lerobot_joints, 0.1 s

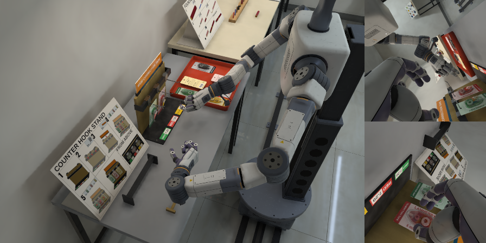R joints 32 17 -69 104 -19 -56 -18, 554 43 130, 88 -25 -39, 23 97 -10, 34, tips 16 25 124, 23 74 125, 6 75 125, -10 40 64, -21 40 58. L joints 39 66 -51 59 -23 98 -12, 507 397 217, 61 -77 -18, 78 62 0, 49, tips 15 -15 124, 24 -79 125, 6 -80 125, -10 -40 66, -22 -39 60. Torso joints 737. Base. Camera 343 1162 1182, 14 -68 -72, -98 -19 0
{"right_j1.pos": 32.1, "right_j2.pos": 17.1, "right_j3.pos": -69.3, "right_j4.pos": 103.6, "right_j5.pos": -19.4, "right_j6.pos": -55.5, "right_j7.pos": -18.4, "right_grip.pos": 35, "right_thumb_x.pos": 15.7, "right_thumb_y.pos": 25.4, "right_thumb_z.pos": 123.5, "right_index_x.pos": 23.0, "right_index_y.pos": 74.0, "right_index_z.pos": 125.0, "right_middle_x.pos": 6.3, "right_middle_y.pos": 74.8, "right_middle_z.pos": 124.6, "right_ring_x.pos": -9.9, "right_ring_y.pos": 40.3, "right_ring_z.pos": 64.5, "right_little_x.pos": -21.4, "right_little_y.pos": 39.7, "right_little_z.pos": 58.0, "left_j1.pos": 39.0, "left_j2.pos": 65.6, "left_j3.pos": -50.8, "left_j4.pos": 59.0, "left_j5.pos": -23.0, "left_j6.pos": 97.8, "left_j7.pos": -12.5, "left_grip.pos": 51, "left_thumb_x.pos": 14.6, "left_thumb_y.pos": -14.9, "left_thumb_z.pos": 124.4, "left_index_x.pos": 24.2, "left_index_y.pos": -79.0, "left_index_z.pos": 124.9, "left_middle_x.pos": 5.9, "left_middle_y.pos": -79.6, "left_middle_z.pos": 125.0, "left_ring_x.pos": -10.2, "left_ring_y.pos": -40.4, "left_ring_z.pos": 66.0, "left_little_x.pos": -21.7, "left_little_y.pos": -39.1, "left_little_z.pos": 59.8, "t1.pos": 736.8, "forward.pos": 0.0, "left.pos": 0.0, "turn_left.pos": 0.0}

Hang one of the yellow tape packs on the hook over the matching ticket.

{"right_j1.pos": 34.4, "right_j2.pos": 24.2, "right_j3.pos": -65.1, "right_j4.pos": 112.8, "right_j5.pos": 6.0, "right_j6.pos": -65.3, "right_j7.pos": -21.7, "right_grip.pos": 50, "right_thumb_x.pos": 14.6, "right_thumb_y.pos": 15.3, "right_thumb_z.pos": 124.6, "right_index_x.pos": 23.6, "right_index_y.pos": 78.6, "right_index_z.pos": 125.9, "right_middle_x.pos": 6.3, "right_middle_y.pos": 78.7, "right_middle_z.pos": 125.6, "right_ring_x.pos": -9.9, "right_ring_y.pos": 40.3, "right_ring_z.pos": 66.1, "right_little_x.pos": -21.4, "right_little_y.pos": 39.4, "right_little_z.pos": 59.5, "left_j1.pos": 38.9, "left_j2.pos": 65.6, "left_j3.pos": -50.8, "left_j4.pos": 59.1, "left_j5.pos": -22.9, "left_j6.pos": 97.6, "left_j7.pos": -12.4, "left_grip.pos": 52, "left_thumb_x.pos": 14.7, "left_thumb_y.pos": -14.8, "left_thumb_z.pos": 124.4, "left_index_x.pos": 24.2, "left_index_y.pos": -79.0, "left_index_z.pos": 124.9, "left_middle_x.pos": 5.9, "left_middle_y.pos": -79.6, "left_middle_z.pos": 124.9, "left_ring_x.pos": -10.3, "left_ring_y.pos": -40.3, "left_ring_z.pos": 65.6, "left_little_x.pos": -21.5, "left_little_y.pos": -39.1, "left_little_z.pos": 59.9, "t1.pos": 736.8, "forward.pos": 0.0, "left.pos": 0.0, "turn_left.pos": 0.0}
